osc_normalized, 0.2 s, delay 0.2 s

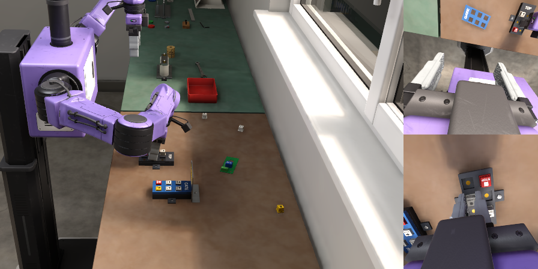R 336 -106 35, -18 0 -98, 0 100 0, 17. L 268 118 321, 0 0 -100, 0 -100 0, 94. Base. Camera 374 -1512 931, 7 86 -50, 100 -6 5

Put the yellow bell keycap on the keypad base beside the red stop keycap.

[0.009, -0.009, 0.137, -0.003, -0.003, -0.055, 0.37, 0.000, 0.000, 0.000, 0.000, 0.000, 0.000, -1.00, 0.000, 0.000, 0.000]
